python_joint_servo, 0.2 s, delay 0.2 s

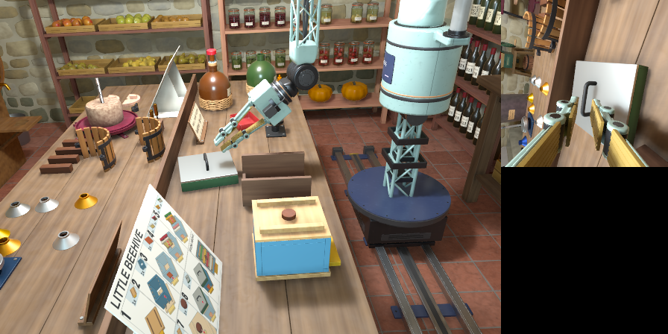R joints -38 65 113 28 -51 -91, 816 467 115, 78 15 -60, -59 -12 -80, 23. Torso joints 218. Base. Camera 717 1647 706, 1 -86 -50, -100 1 -4
arm.servo_j([-0.672, 1.135, 1.977, 0.489, -0.897, -1.593])
arm.gripper.move(0.023)
torso.move(0.218)
base.move(0.000, 0.000, 0.000)

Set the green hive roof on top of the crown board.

arm.servo_j([-0.661, 1.161, 1.928, 0.486, -0.881, -1.604])
